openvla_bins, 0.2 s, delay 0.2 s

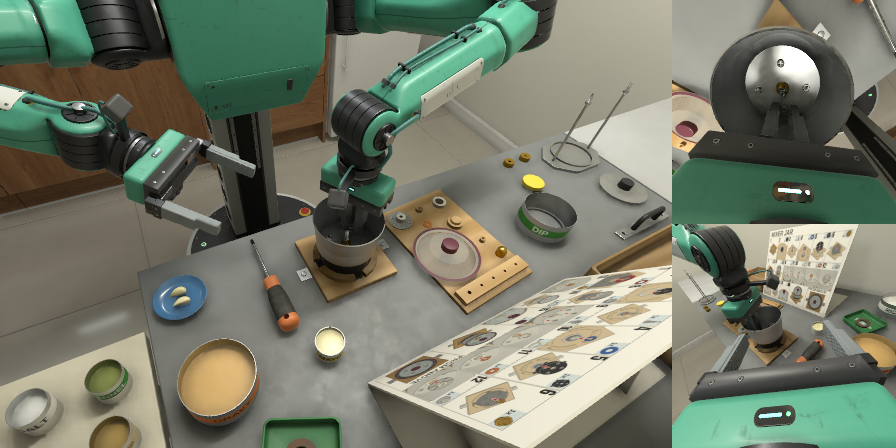R -149 -40 524, 92 38 8, -23 71 -67, 110. L 28 2 661, -5 67 74, -85 -42 32, 15. Base. Camera 550, 6 -67 -74

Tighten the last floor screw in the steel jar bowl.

128 128 128 128 128 128 255 128 124 122 129 110 110 34 128 128 128
